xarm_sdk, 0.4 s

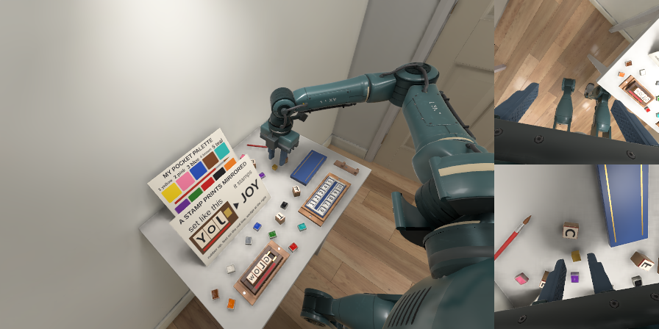R 372 -460 52, 4 7 -100, -89 46 -1, 33. L 394 134 252, 0 0 -100, 0 -100 0, 110. Base. Camera 291 24 623, 23 -59 -77, -96 -26 -8
right.set_servo_cartesian([372.3, -460.4, 52.4, -179.6, 4.4, -117.1])
right.set_gripper_position(254)
left.set_servo_cartesian([394.2, 133.9, 251.6, 180.0, 0.0, 0.0])
left.set_gripper_position(850)
base.move(0.0, 0.0, 0.0)

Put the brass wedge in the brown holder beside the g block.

right.set_servo_cartesian([374.4, -460.7, 29.2, -179.7, 4.4, -116.3])
